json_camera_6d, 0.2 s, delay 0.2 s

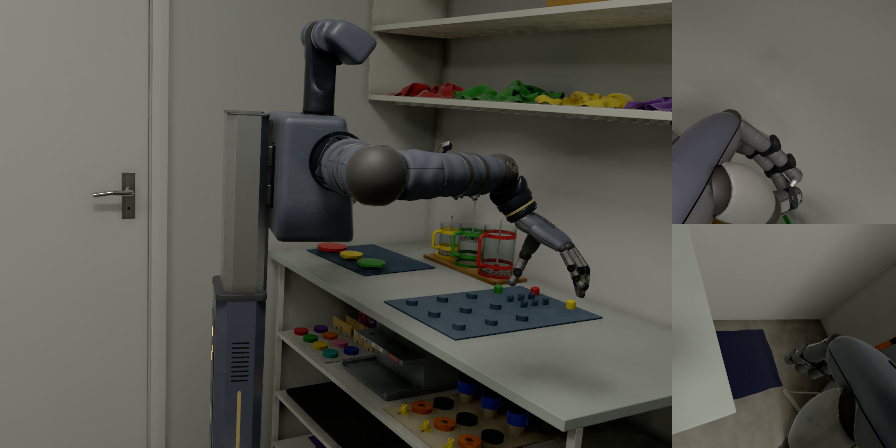R 382 110 1278, -6 98 18, 95 11 -28, 96, tips 15 -12 123, 21 106 124, 4 106 125, -13 107 122, -28 104 102. L 461 -92 2338, 76 64 -13, -30 16 -94, 0, tips 15 -37 124, 23 -53 125, 7 -52 125, -10 -43 56, -22 -42 51. Base. Camera 565, 5 -98 -19
{"right": {"position": [0.382, 0.110, 1.278], "rotation": [0.294, -0.159, 0.943, 0.954, 0.108, -0.279], "gripper": 0.096, "thumb": [0.015, -0.012, 0.123], "index": [0.021, 0.106, 0.124], "middle": [0.004, 0.106, 0.125], "ring": [-0.013, 0.107, 0.122], "little": [-0.028, 0.104, 0.102]}, "left": {"position": [0.461, -0.092, 2.338], "rotation": [0.581, -0.751, -0.313, -0.297, 0.163, -0.941], "gripper": 0.000, "thumb": [0.015, -0.037, 0.124], "index": [0.023, -0.053, 0.125], "middle": [0.007, -0.052, 0.125], "ring": [-0.010, -0.043, 0.056], "little": [-0.022, -0.042, 0.051]}, "base": [0.000, 0.000, 0.000]}

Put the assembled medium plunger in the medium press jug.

{"right": {"position": [0.382, 0.110, 1.278], "rotation": [0.294, -0.160, 0.943, 0.954, 0.108, -0.279], "gripper": 0.096, "thumb": [0.015, -0.012, 0.123], "index": [0.021, 0.106, 0.124], "middle": [0.004, 0.106, 0.125], "ring": [-0.013, 0.107, 0.122], "little": [-0.028, 0.104, 0.102]}, "left": {"position": [0.460, -0.042, 2.346], "rotation": [0.593, -0.743, -0.311, -0.295, 0.159, -0.942], "gripper": 0.000, "thumb": [0.015, -0.048, 0.121], "index": [0.023, -0.051, 0.124], "middle": [0.006, -0.044, 0.121], "ring": [-0.010, -0.043, 0.056], "little": [-0.022, -0.042, 0.052]}, "base": [0.000, 0.000, 0.000]}
